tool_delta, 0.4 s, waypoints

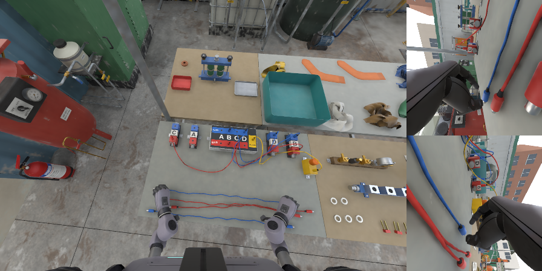R 488 857 -79, 77 64 -2, 22 -23 95, 13, tips 15 27 124, 22 66 126, 5 44 74, -11 40 66, -27 38 59. L -262 856 -7, -69 64 34, -24 24 -94, 13, tips 15 -27 124, 22 -66 126, 5 -43 74, -11 -40 66, -27 -38 59. Base. Head 0 69. Camera 893, 0 93 36, 100 0 0

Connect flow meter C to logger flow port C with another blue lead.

R518495515501501500499t500500500i500500500m500500499r500500500l500500500 L516506515500500500501t500500500i500499500m500500500r500500500l500501500 B500500500
